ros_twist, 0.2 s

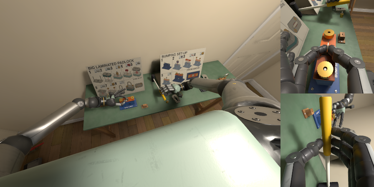R 465 -313 939, 4 99 -9, 17 9 98, 12, tips 0 -16 145, 23 15 147, 0 14 147, -23 13 147. L 482 -6 953, 3 -94 -34, -100 -2 -4, 0, tips 0 8 144, 23 -78 145, 0 -5 146, -23 -77 146. Base. Head -16 58. Camera 122 -20 1600, 50 -15 -85, -28 -96 0

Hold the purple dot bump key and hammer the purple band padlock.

right_twist: {linear: {x: -0.122, y: 0.011, z: 0.107}, angular: {x: 0.38, y: -0.12, z: 0.03}}
right_gripper: {position: 0.000}
right_thumb: {thumb_x: 0.000, thumb_y: 0.000, thumb_z: 0.000}
right_index: {index_x: 0.000, index_y: 0.000, index_z: 0.000}
right_middle: {middle_x: 0.000, middle_y: 0.000, middle_z: 0.000}
right_ring: {ring_x: 0.000, ring_y: 0.000, ring_z: 0.000}
left_twist: {linear: {x: 0.000, y: 0.000, z: 0.000}, angular: {x: 0.00, y: 0.00, z: 0.00}}
left_gripper: {position: 0.000}
left_thumb: {thumb_x: 0.000, thumb_y: 0.022, thumb_z: 0.012}
left_index: {index_x: 0.000, index_y: 0.000, index_z: 0.000}
left_middle: {middle_x: 0.000, middle_y: -0.027, middle_z: 0.020}
left_ring: {ring_x: 0.000, ring_y: 0.000, ring_z: 0.000}
cmd_vel: {linear: {x: 0.000, y: 0.000}, angular: {z: 0.00}}
head: {pan: 0.00, tilt: 0.00}
